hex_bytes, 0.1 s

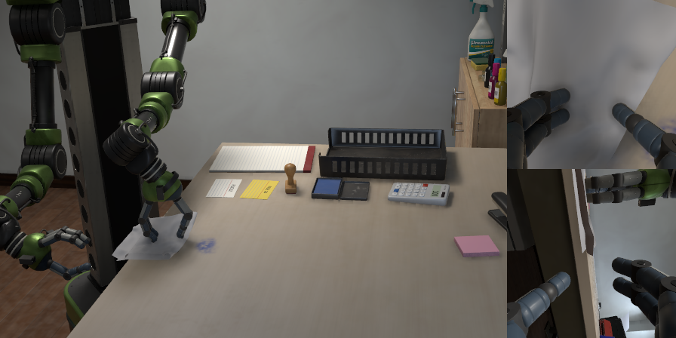R -425 706 1343, 98 0 -21, 0 -100 0, 43, tips 0 -31 145, 12 29 147, -12 30 147. L -242 697 1414, 0 100 -1, 100 0 1, 44, tips 0 30 145, 12 -30 147, -12 -30 147. Camera 714, -2 36 93, 100 6 0

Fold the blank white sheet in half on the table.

800800800800800800A7E8008008008008008008008008008007FC7D37F47FC807A47800800800800800800800800800
